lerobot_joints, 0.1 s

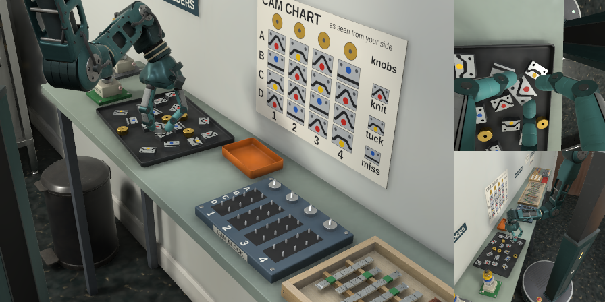R joints -75 5 94 -35 -98 -119, 203 264 75, -13 -25 -96, -99 -5 14, 32, tips 0 -27 152, 15 9 149, -25 14 152. Torso joints 824. Base. Camera 462 -976 729, -7 86 -50, 100 7 -1
{"j1.pos": -75.5, "j2.pos": 5.1, "j3.pos": 93.7, "j4.pos": -34.6, "j5.pos": -98.4, "j6.pos": -118.6, "grip.pos": 22, "thumb_x.pos": 0.0, "thumb_y.pos": -27.1, "thumb_z.pos": 152.0, "index_x.pos": 15.3, "index_y.pos": 8.8, "index_z.pos": 149.1, "middle_x.pos": -24.6, "middle_y.pos": 14.2, "middle_z.pos": 152.2, "t1.pos": 823.6, "forward.pos": 0.0, "left.pos": 0.0, "turn_left.pos": 0.0}

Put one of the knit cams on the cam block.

{"j1.pos": -68.8, "j2.pos": 2.7, "j3.pos": 99.4, "j4.pos": -34.9, "j5.pos": -100.4, "j6.pos": -123.6, "grip.pos": 12, "thumb_x.pos": 0.0, "thumb_y.pos": -19.1, "thumb_z.pos": 149.5, "index_x.pos": 13.3, "index_y.pos": 7.3, "index_z.pos": 148.5, "middle_x.pos": -14.1, "middle_y.pos": 7.7, "middle_z.pos": 148.2, "t1.pos": 823.6, "forward.pos": -0.3, "left.pos": 0.0, "turn_left.pos": 0.0}
